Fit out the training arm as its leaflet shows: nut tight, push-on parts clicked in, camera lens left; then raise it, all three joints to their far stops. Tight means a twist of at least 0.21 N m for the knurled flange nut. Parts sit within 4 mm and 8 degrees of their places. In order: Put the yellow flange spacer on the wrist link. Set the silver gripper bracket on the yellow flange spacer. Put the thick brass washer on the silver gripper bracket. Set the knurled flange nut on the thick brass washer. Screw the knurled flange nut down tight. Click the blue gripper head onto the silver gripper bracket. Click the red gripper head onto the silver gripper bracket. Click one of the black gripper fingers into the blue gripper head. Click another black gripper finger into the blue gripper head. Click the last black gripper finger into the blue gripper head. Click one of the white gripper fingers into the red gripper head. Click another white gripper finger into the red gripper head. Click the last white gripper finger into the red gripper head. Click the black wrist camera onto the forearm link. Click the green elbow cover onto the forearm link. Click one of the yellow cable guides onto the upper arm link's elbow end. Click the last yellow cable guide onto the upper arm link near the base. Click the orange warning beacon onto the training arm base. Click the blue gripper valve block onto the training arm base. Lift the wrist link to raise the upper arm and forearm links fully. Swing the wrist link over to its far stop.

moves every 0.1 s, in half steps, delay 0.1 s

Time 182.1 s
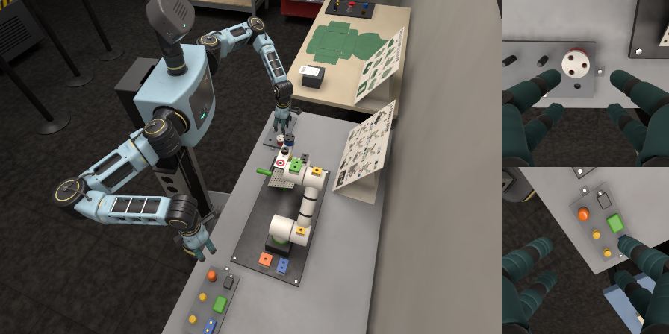C553 R449706330501600500562500421058t518463631i519537631m481537631r481463631e374657345 L523753501499600500464499407043t519530631i519470631m481470631r481530631e492660560

L499542520
hold
hold
hold
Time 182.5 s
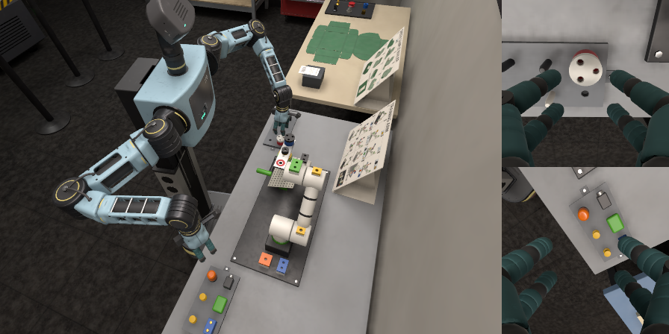C553 R449706330500600500562500421058t518463631i519537631m481537631r481463631e374657345 L523760504499600500464500407043t519530631i519470631m481470631r481530631e491663560

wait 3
L498498500
hold
hold
L498528500
L498558500
L498582500
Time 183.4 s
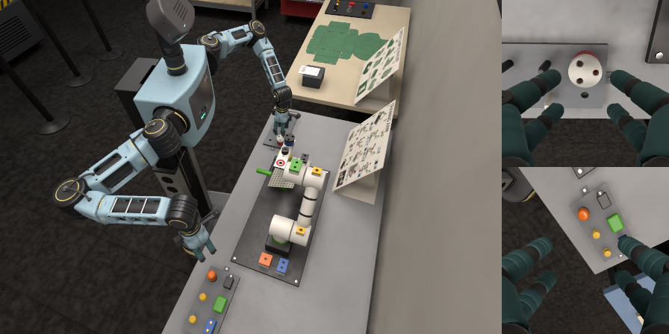C553 R449706330500600500562500421058t518463631i519537631m481537631r481463631e374657345 L523763504500600500464500407043t519530631i519470631m481470631r481530631e492663559

L498586500500500498500
L498574500
L498556500
L498532500
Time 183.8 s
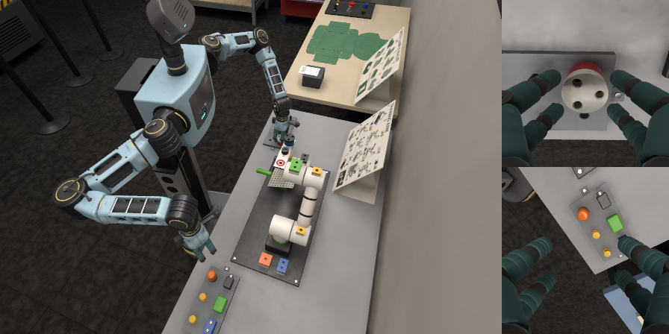C553 R450706330500600500562500421058t518463631i519537631m481537631r481463631e374657345 L523776504500600500464500407043t519530631i519470631m481470631r481530631e495670554

hold
hold
Lt500494500i500506500m500505500r500494500
Lt500488500i500512500m500511500r500488500
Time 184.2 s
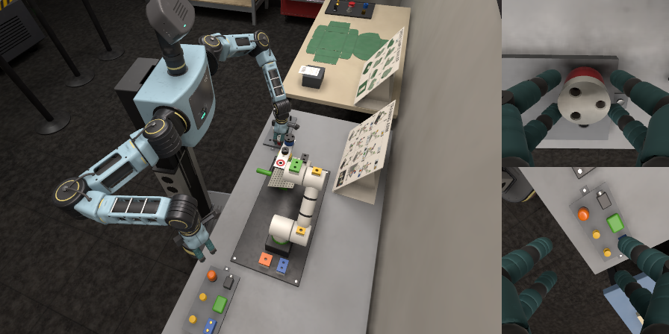C553 R449706330500600500562500421058t518463631i519537631m481537631r481463631e374657345 L523779504500600500464500407043t519530631i519471631m481471631r481530631e496672553

Lt500488500m500511500r500488500
Lt500488500i500512500m500511500r500488500
Lt500499499i500502499m500502499r500497499
Lt500496498i500508497m500509497r500492497
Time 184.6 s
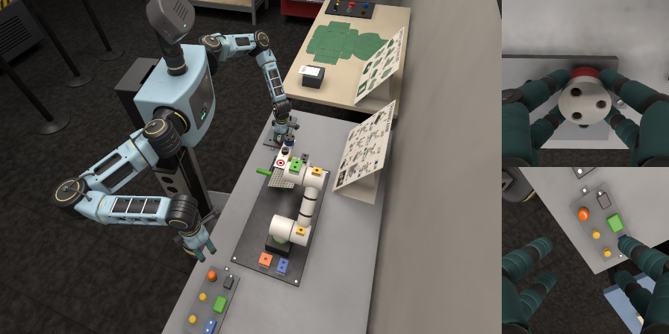C553 R449706330500600500562500421058t518463631i519537631m481537631r481463631e374657345 L523779504500600500464500407024t519519632i519479632m481478632r481521632e496672553

Lt500492496i500515494m500515494r500486494
Li500515494m500516494r500485494
hold
Lm500514495
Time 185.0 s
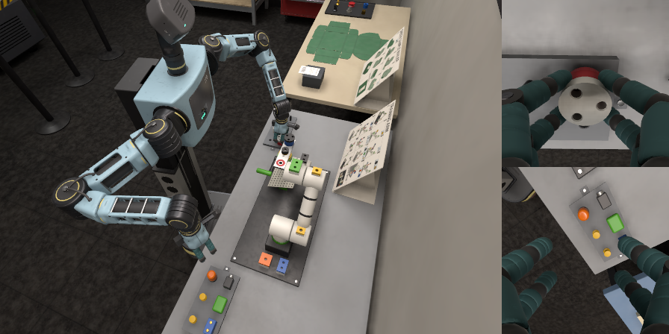C553 R449706330500600500562500421058t518463631i519537631m481537631r481463631e374657345 L523779504500600500464500407022t519519630i519481630m481479630r481520631e496672553

hold
hold
L498482502i500512496
L498464500
L496440498
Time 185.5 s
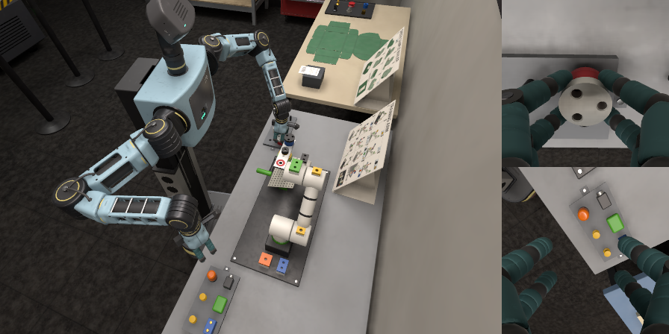C553 R450706330500600500562500421058t518463631i519537631m481537631r481463631e374657345 L523778504500600500464500407022t519519630i519481630m481479630r481521631e496672553

L492418492
L484400473
L473386454e495460516
L462386434
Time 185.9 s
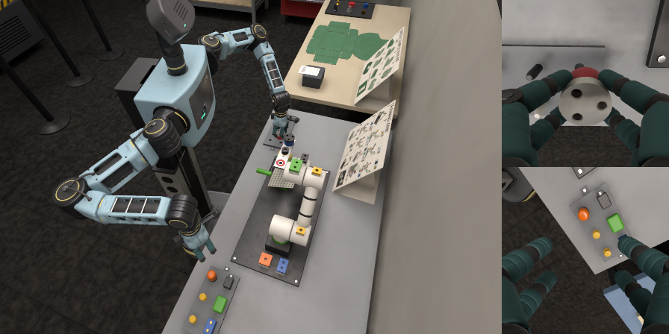C553 R449706330500600500562500421058t518463631i519537631m481537631r481463631e374657345 L521764501501600500464500407022t519519630i519481630m481479630r481521631e493667558

L457390417
L453400405
L454406397
L456410393
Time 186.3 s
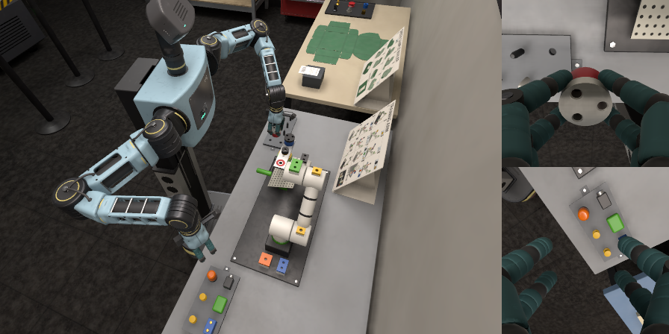C553 R449706330500600500562500421058t518463631i519537631m481537631r481463631e374657345 L514746487501600500464500407022t519519630i519481630m481479630r481521631e495662557

L462412390e564480424
L470414386
L479416383
L489418381500498502500
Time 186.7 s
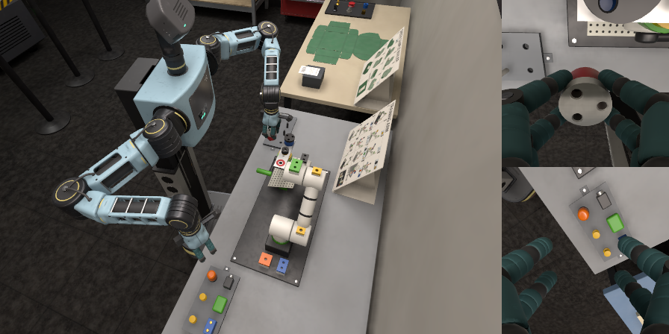C553 R449706330500600500562500421058t518463631i519537631m481537631r481463631e374657345 L509731469501600500464501407022t519519630i519481630m481479630r481521631e505659545

L499420380
L509424378
L519428379
L524440393
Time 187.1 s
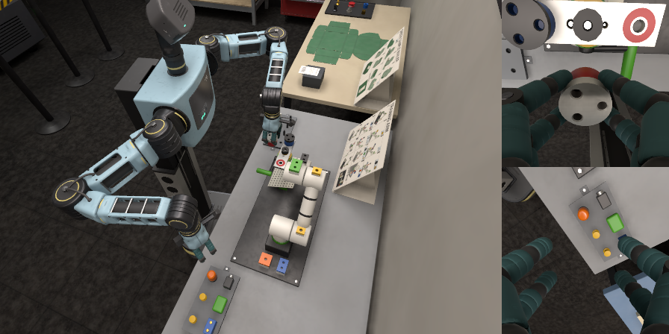C553 R449706330500600500562500421058t518463631i519537631m481537631r481463631e374657345 L509719448500600501465501406022t519519630i519481630m481479630r481521631e514655526

L525452413
L517470445
L509486474
hold
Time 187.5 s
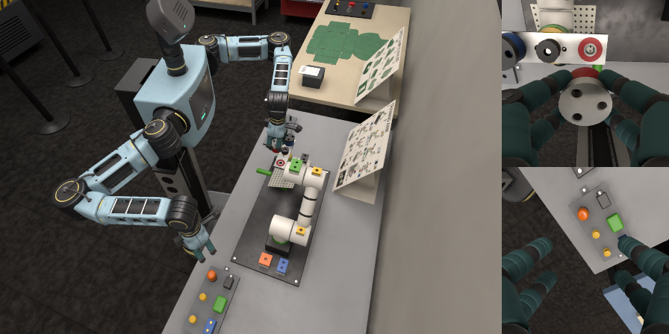C553 R449706329500600500562500421058t518463631i519537631m481537631r481463631e374657345 L513711434499600501465501406022t519519630i519481630m481479630r481521631e517653511

hold
hold
hold
hold
hold
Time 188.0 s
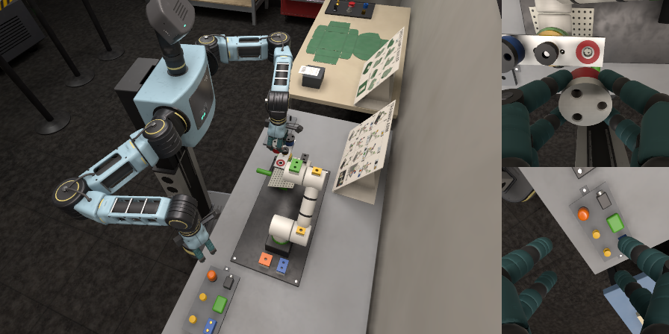C553 R449706330500600500562500421058t518463631i519537631m481537631r481463631e374657345 L513711434500600500465500406022t519519630i519481630m481479630r481521631e517652510

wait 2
L508522498500502500500
L518546493
L521568491500504500500
L516574493
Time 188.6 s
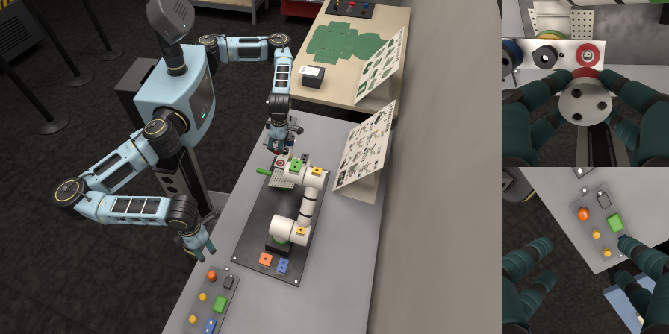C553 R449706330501600500562500421058t518463631i519537631m481537631r481463631e374657345 L515714433500600500465500406022t519519630i519481630m481479630r481521631e517654509

L508566496498504498500
L502550500
L498528502
L498512504
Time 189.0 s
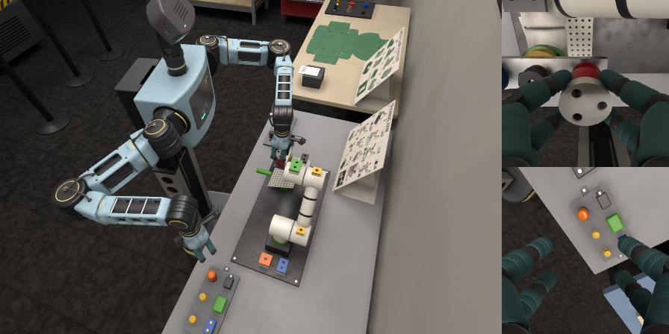C553 R450706330500600500562500421058t518463631i519537631m481537631r481463631e374657345 L517725432500600501463500407022t519519630i519481630m481479630r481521631e516659507

hold
hold
hold
Lt499490497i501516494m501517494r501482493
L498498500500500502500t499482493i501527487m501528487r501471486
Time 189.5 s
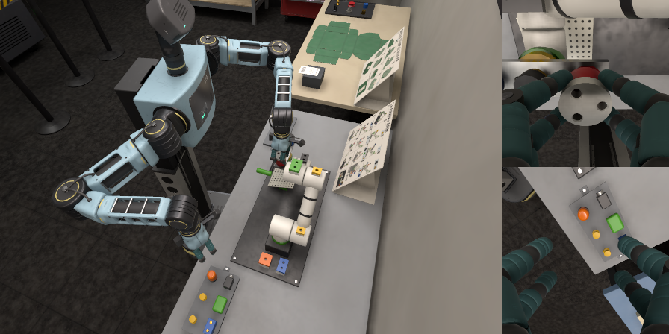C553 R449706330500600500562500421058t518463631i519537631m481537631r481463631e374657345 L517727432500600500462500407022t519519630i519481630m481479630r481521631e516660507

L498500500t499479490i501532483m501533483r501466481
L498504500i501532482m501534482r501466481
L498508500i501532482m501533482r501467481
L498510502i501532482m501534482r501467482
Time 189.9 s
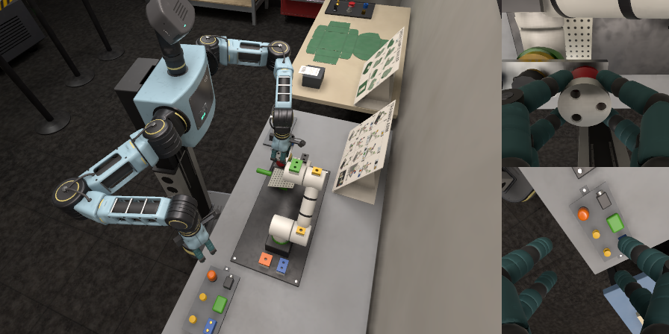C553 R449706330500600500562500421058t518463631i519537631m481537631r481463631e374657345 L517728431499600500463500407020t519517629i519481630m481480630r481519630e516660507

L498510502i501532482m501534482r501467482
L498512502
L500514502
L500516502
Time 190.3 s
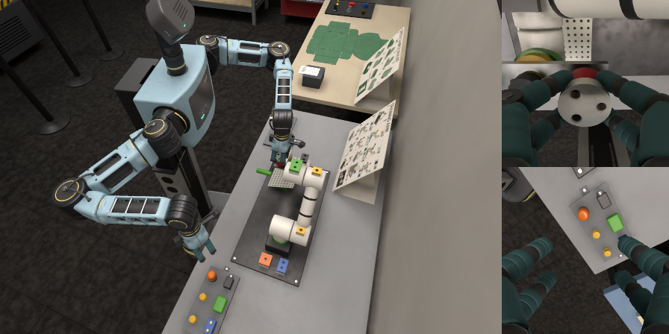C553 R449706330501600500562500421058t518463631i519537631m481537631r481463631e374657345 L517729431500600500463500407019t519517629i519482630m481480630r481519630e516661507

L500518502
L500520502i501532483m501533482r501467482
L500522502
L500518502
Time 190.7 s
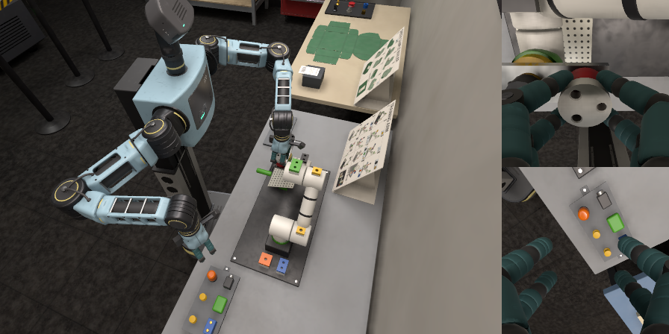C553 R449706330501600500562500421058t518463631i519537631m481537631r481463631e374657345 L517731431500600500463500407019t519517629i519482630m481480630r481519630e516662506

hold
hold
hold
L498510504t500485493i500525488m500525488r500475488
L498504504t500495498i500509497m500509497r500491497
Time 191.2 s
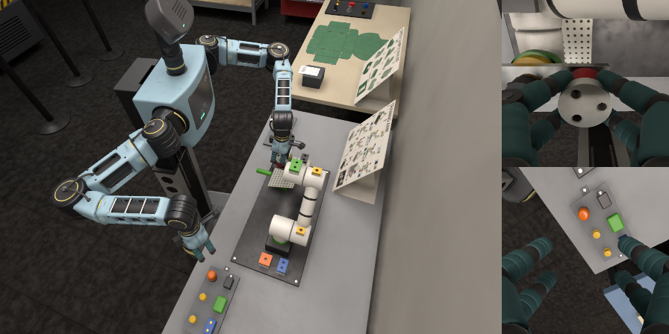C553 R449706330501600500562500421058t518463631i519537631m481537631r481463631e374657345 L517731431500600500463500407019t519517629i519482630m481480630r481519630e516662506

Lt500501500i500499500m500499500r500501500
L498504502t500503500i500497500m500497500r500503500
Lt500504500i500495500m500495500r500504500
Lt499509501i500491501m500492501r500508501
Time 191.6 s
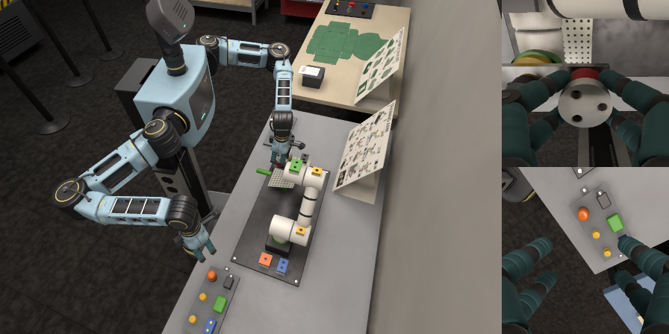C553 R449706330500600500562500421058t518463631i519537631m481537631r481463631e374657345 L517731431499600500462500407025t519520629i519479630m481478630r481522630e516662507

Lt499511502i500490501m500490501r500509501
Lt499507501i500493501m500495501r500506501
Lt500503501i500497501
L500490502
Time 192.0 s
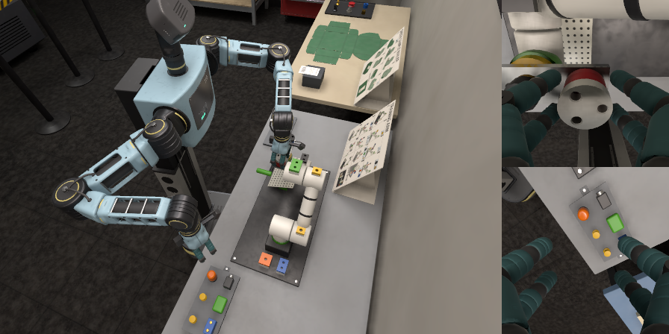C553 R449706330500600500562500421058t518463631i519537631m481537631r481463631e374657345 L517731431499600500462500407043t519530631i519471631m481470631r481529631e516662506

L500476502
L500460504t500489500i500512500m500511500r500489500
L498448504t500496499i500506498m500505499r500494499
L493444518502496500500t500488497i500519495m500518496r500481495
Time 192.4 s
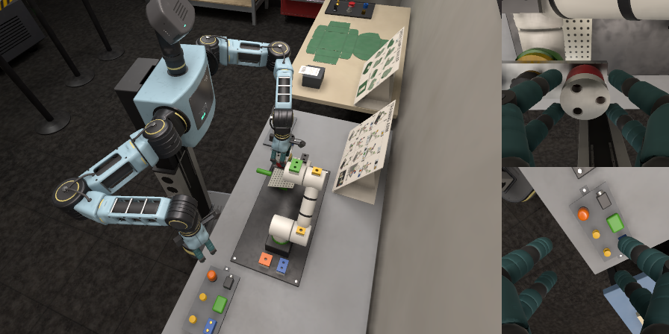C553 R449706330500600500562500421058t518463631i519537631m481537631r481463631e374657345 L517727431499600500462500407035t519525631i519474632m481474631r481526631e516660507

L488448537502488500500t500495500i500505500m500504500r500501500
L480454569500478500500t500497501m500503501r500503501
L474462599500468500500t500502501i500498501r500501501
L471474623500460500500t500491497i500515495m500515495r500482495e479482615
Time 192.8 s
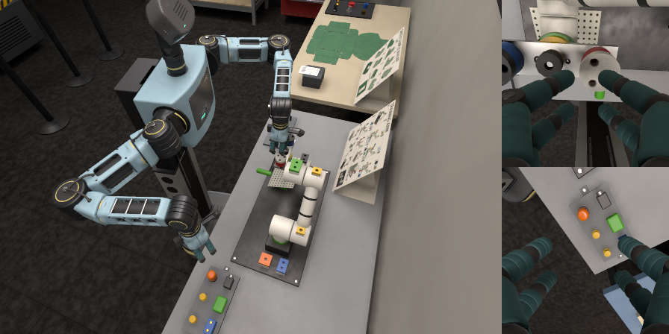C553 R449706329500600501562500421058t518463631i519537631m481537631r481463631e374657345 L515719438500600500470500405021t519519631i519482631m481481630r481522630e516656512

L472490635502454502500t500499500i500500501m500501500r500496500e469484622
L476508635502452502500t500493498i500509497m500509497r500493498
L483524631502452502500t500504502i500492503m500493503r500506503
L489536624502452502500m500495502r500505502
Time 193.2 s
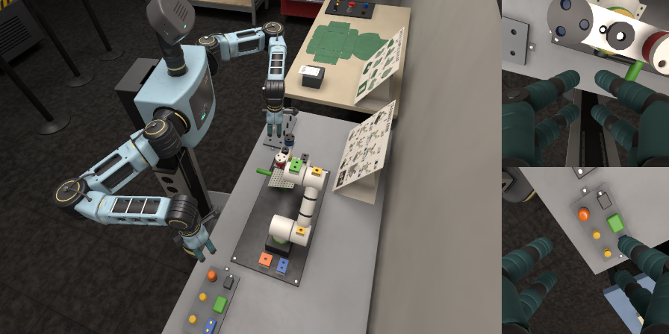C553 R449706330501600500562500421058t518463631i519537631m481537631r481463631e374658345 L511717459500600500495500400011t519515630i519488629m481487629r481514629e512654533

L495550620502450502500i500493502
L500562614502450502500
L506570609502452500500
L512576601502452500500
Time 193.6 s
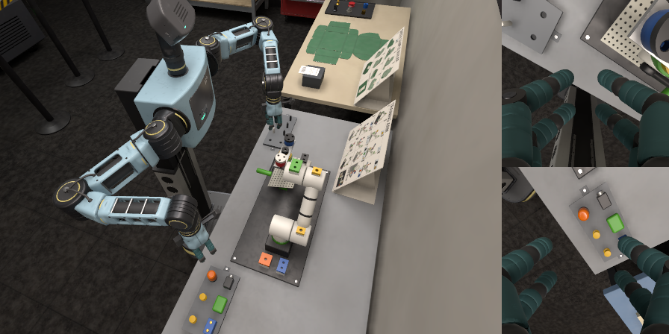C553 R449706330501600500562500421058t518463631i519537631m481537631r481463631e374658345 L511726479499600499523500403021t519519631i519482631m481482631r481518631e501657552

L519582597502452500500
L525586594502452500500
L529592592502452498500e456510532
L535594590500454498500e469510518
